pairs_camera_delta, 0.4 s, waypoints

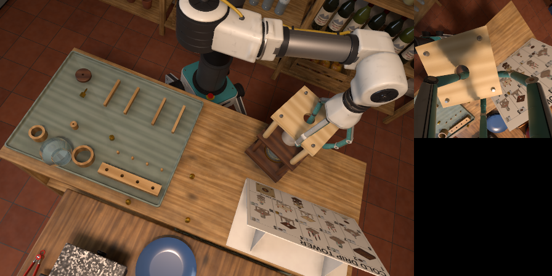R 294 -3 849, -15 38 91, -2 92 -38, 76, tips 0 -43 199, 39 23 200, -38 23 200. Base. Camera 1037, 15 -38 -91

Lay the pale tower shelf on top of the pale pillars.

position x=-1 y=+2 z=+2 rotation rx=+0.0 ry=+0.2 rz=+0.4 grip=-17 thumb thumb_x=+0 thumb_y=+1 thumb_z=+0 index index_x=-2 index_y=-2 index_z=+0 middle middle_x=+2 middle_y=-2 middle_z=+0
